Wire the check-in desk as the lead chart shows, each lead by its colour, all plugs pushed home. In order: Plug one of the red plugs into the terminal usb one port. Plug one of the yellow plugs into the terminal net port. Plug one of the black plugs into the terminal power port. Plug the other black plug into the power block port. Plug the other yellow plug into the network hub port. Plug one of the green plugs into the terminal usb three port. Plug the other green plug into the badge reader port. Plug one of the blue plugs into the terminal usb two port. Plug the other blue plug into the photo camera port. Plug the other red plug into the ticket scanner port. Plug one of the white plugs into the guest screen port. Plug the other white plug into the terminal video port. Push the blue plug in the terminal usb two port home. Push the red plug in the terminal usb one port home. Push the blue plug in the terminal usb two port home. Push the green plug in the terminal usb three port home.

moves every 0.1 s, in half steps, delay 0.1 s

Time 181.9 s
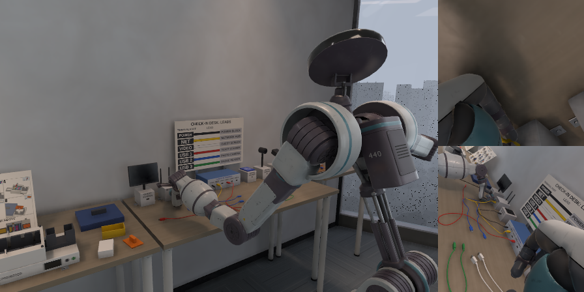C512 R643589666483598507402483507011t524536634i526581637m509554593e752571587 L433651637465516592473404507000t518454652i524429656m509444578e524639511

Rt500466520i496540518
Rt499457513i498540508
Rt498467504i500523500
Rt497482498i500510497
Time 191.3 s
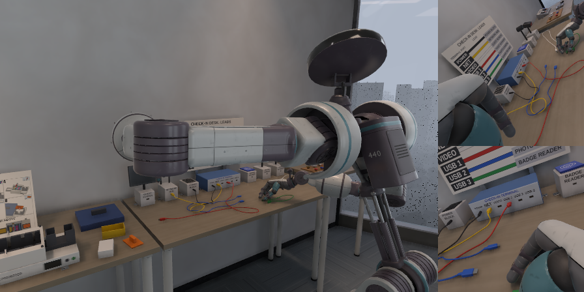C512 R567656641430563465458503591010t522537653i523579655m509555593e717627579 L440590532500598519469518407009t522463654i523421655m509445593e470534394

hold
R500502500
R500504500
R500506500
R500508500
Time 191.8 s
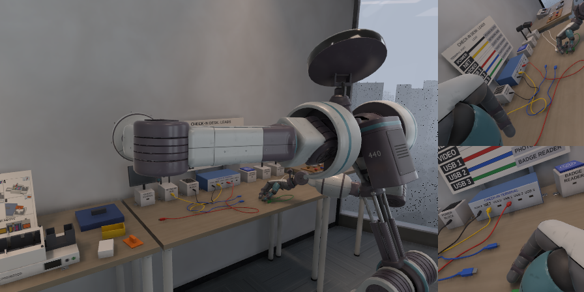C512 R567656641430563465458503591010t522537653i523579655m509555593e717627579 L440590532500598519469518407009t522463654i523421655m509445593e470534394

R500508500
R500506500
R500506500
R500506500
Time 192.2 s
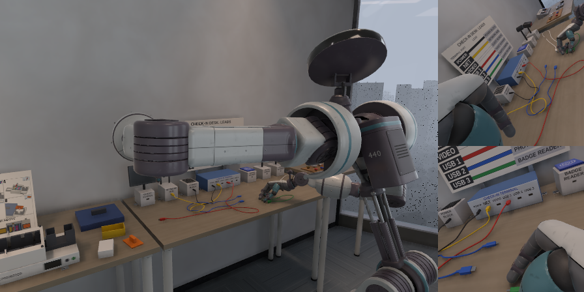C512 R567658641430563465458503591010t522537653i523579655m509555593e716627578 L440590532500598519469518407009t522463654i523421655m509445593e470534394

R500508500
R500500500
hold
hold
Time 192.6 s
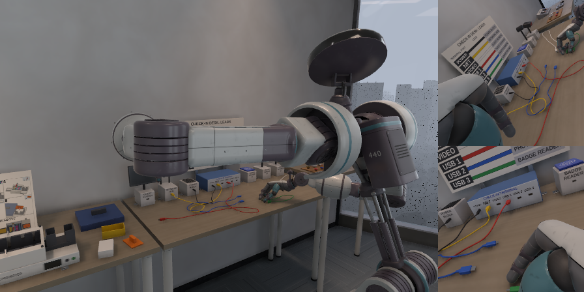C512 R568658641430563465458503591010t522537653i523579655m509555593e716627578 L440590532500598519469518407009t522463654i523421655m509445593e470534394

Rt499500500
hold
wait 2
R504500502
R508500505t498500500
